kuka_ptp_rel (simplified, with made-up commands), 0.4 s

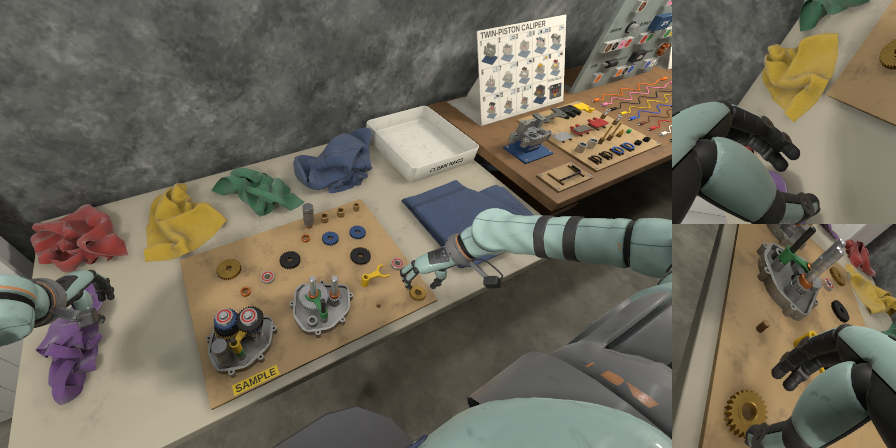R joints 0 78 -35 97 123 -39 -61, 313 -403 54, 0 0 -100, 56 83 0, 40, tips 12 13 105, 20 66 105, 5 66 105. L joints 66 58 -83 103 57 -55 78, 508 177 161, 0 0 -100, -96 28 0, 30, tips 13 -18 105, 20 -60 106, 6 -60 105. Torso joints 359. Base. Camera 76 -41 688, 57 -33 -75, -49 -87 1

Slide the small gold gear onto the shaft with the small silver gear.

R: PTP_REL {A1 0.08, A2 -1.22, A3 -0.25, A4 -1.14, A5 -0.35, A6 -0.11, A7 -0.69}
R: GRIP(39.1)
R: SET_thumb({thumb_x 0.0, thumb_y 2.1, thumb_z 0.0})
R: SET_index({index_x 0.0, index_y -1.5, index_z 0.0})
R: SET_middle({middle_x 0.0, middle_y -1.5, middle_z 0.0})
L: PTP_REL {A1 0.00, A2 0.00, A3 0.01, A4 0.04, A5 -0.01, A6 -0.05, A7 0.04}
L: GRIP(29.7)
